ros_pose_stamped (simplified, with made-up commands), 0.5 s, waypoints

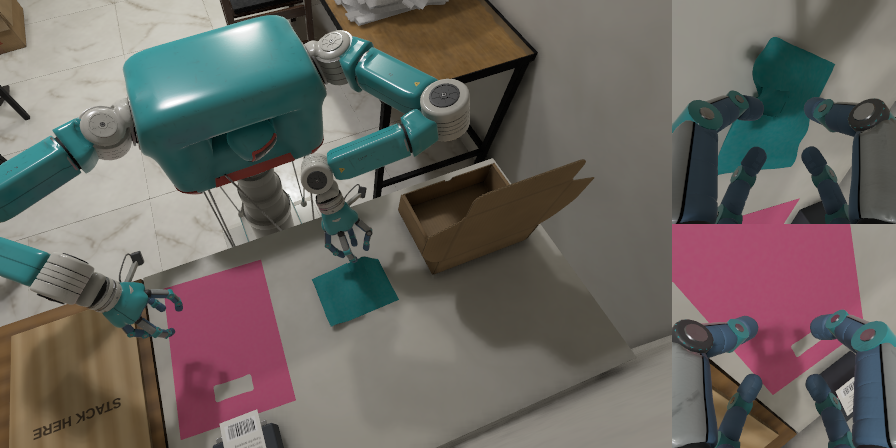R 459 -282 149, 22 37 -90, 93 19 31, 54, tips 0 -33 123, 34 0 123, 0 34 123, -34 0 124. L 444 144 85, 54 16 -83, 24 91 33, 44, tips 0 28 123, 28 0 123, 0 -29 123, -29 0 123. Base. Camera 811 -25 944, -46 16 -88, 39 92 -3
right_pose: {position: {x: 0.4595, y: -0.2815, z: 0.1493}, orientation: {x: -0.596, y: -0.772, z: -0.218, w: 0.024}}
right_gripper: {position: 0.0536}
right_thumb: {thumb_x: 0.0000, thumb_y: -0.0334, thumb_z: 0.1231}
right_index: {index_x: 0.0336, index_y: 0.0000, index_z: 0.1232}
right_middle: {middle_x: 0.0000, middle_y: 0.0336, middle_z: 0.1231}
right_ring: {ring_x: -0.0339, ring_y: 0.0000, ring_z: 0.1235}
left_pose: {position: {x: 0.4440, y: 0.1438, z: 0.0853}, orientation: {x: 0.163, y: 0.941, z: 0.130, w: 0.266}}
left_gripper: {position: 0.0438}
left_thumb: {thumb_x: 0.0000, thumb_y: 0.0284, thumb_z: 0.1231}
left_index: {index_x: 0.0284, index_y: 0.0000, index_z: 0.1230}
left_middle: {middle_x: 0.0000, middle_y: -0.0288, middle_z: 0.1229}
left_ring: {ring_x: -0.0288, ring_y: 0.0000, ring_z: 0.1232}
base: {forward: 0.0000, left: 0.0000, turn_left: 0.000}

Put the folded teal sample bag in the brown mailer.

right_pose: {position: {x: 0.4596, y: -0.2814, z: 0.1494}, orientation: {x: -0.596, y: -0.772, z: -0.218, w: 0.024}}
right_gripper: {position: 0.0538}
right_thumb: {thumb_x: 0.0000, thumb_y: -0.0335, thumb_z: 0.1234}
right_index: {index_x: 0.0333, index_y: 0.0000, index_z: 0.1231}
right_middle: {middle_x: 0.0000, middle_y: 0.0334, middle_z: 0.1231}
right_ring: {ring_x: -0.0340, ring_y: 0.0000, ring_z: 0.1235}
left_pose: {position: {x: 0.4433, y: 0.1401, z: 0.0616}, orientation: {x: 0.385, y: 0.868, z: 0.114, w: 0.292}}
left_gripper: {position: 0.0437}
left_thumb: {thumb_x: 0.0000, thumb_y: 0.0283, thumb_z: 0.1230}
left_index: {index_x: 0.0285, index_y: 0.0000, index_z: 0.1229}
left_middle: {middle_x: 0.0000, middle_y: -0.0289, middle_z: 0.1229}
left_ring: {ring_x: -0.0289, ring_y: 0.0000, ring_z: 0.1232}
